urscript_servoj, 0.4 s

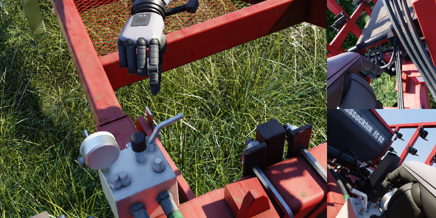R joints -26 7 124 129 40 -116, 421 -301 1068, 58 -28 -77, 63 -44 64, 18, tips 15 24 124, 22 70 125, 5 44 74, -11 40 66, -27 38 60. L joints 47 18 97 -1 -109 21, 592 425 1350, 0 0 -100, -86 -51 0, 96, tips 15 12 123, 26 -105 124, 5 -106 125, -16 -106 122, -40 -102 103. Torso joints 684. Camera 1100 -537 1732, -66 24 -71, 41 91 -7
servoj([-0.4482, 0.1284, 2.1721, 2.2495, 0.7038, -2.0196]) # right
rq_move(208) # right
set_thumb([0.015, 0.024, 0.124]) # right
set_index([0.022, 0.070, 0.125]) # right
set_middle([0.005, 0.044, 0.074]) # right
set_ring([-0.011, 0.040, 0.066]) # right
set_little([-0.027, 0.038, 0.060]) # right
servoj([0.8117, 0.3077, 1.6877, -0.0106, -1.9093, 0.3673]) # left
rq_move(0) # left
set_thumb([0.015, 0.012, 0.123]) # left
set_index([0.026, -0.105, 0.124]) # left
set_middle([0.005, -0.106, 0.125]) # left
set_ring([-0.016, -0.106, 0.122]) # left
set_little([-0.040, -0.102, 0.103]) # left
set_torso([0.684])

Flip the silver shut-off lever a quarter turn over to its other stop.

servoj([-0.3660, 0.1069, 2.1281, 2.2847, 0.7142, -2.0808]) # right
rq_move(206) # right
set_index([0.023, 0.070, 0.125]) # right
set_middle([0.005, 0.044, 0.075]) # right
set_ring([-0.011, 0.040, 0.065]) # right
set_little([-0.027, 0.038, 0.059]) # right
